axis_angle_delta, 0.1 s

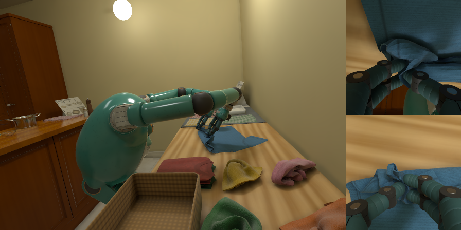R 486 -78 854, -58 2 -81, 2 100 1, 0, tips 0 -6 145, 12 8 146, -12 10 146. L 468 209 820, -62 1 -79, -2 -100 1, 0, tips 0 7 145, 12 -5 146, -12 -5 146. Base. Camera 301 -1035 1156, 0 98 -18, 99 -2 -12

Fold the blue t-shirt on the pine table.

right position: 2.0 -0.1 -1.0; rotation: -0.44 -0.90 -0.05 0.3; gripper: 0.0; thumb: 0.0 2.9 -2.0; index: 0.0 -2.5 -1.4; middle: 0.0 -2.4 -1.3
left position: 0.8 0.0 -0.3; rotation: 0.37 0.93 0.00 0.7; thumb: 0.0 -3.2 -2.1; index: 0.0 2.4 -1.4; middle: 0.0 2.5 -1.4
base: 0.0 0.0 0.0
